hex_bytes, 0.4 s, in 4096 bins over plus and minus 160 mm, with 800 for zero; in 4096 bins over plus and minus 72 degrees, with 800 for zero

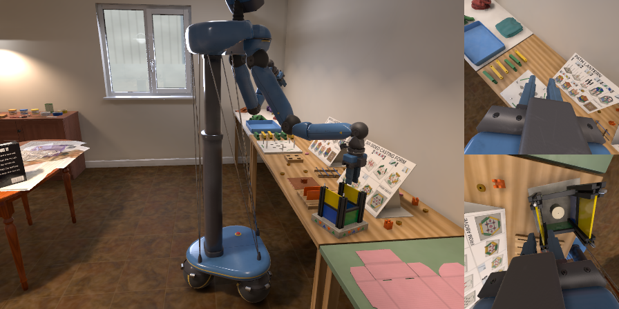R 528 521 1223, 0 100 0, -89 0 -45, 26. L 380 208 2303, 57 65 51, 67 0 -74, 26. Base. Camera 1523, 0 31 95, 100 -1 0

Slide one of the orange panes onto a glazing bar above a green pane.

53982A6DA803802610B90800800800800800800B97800800800
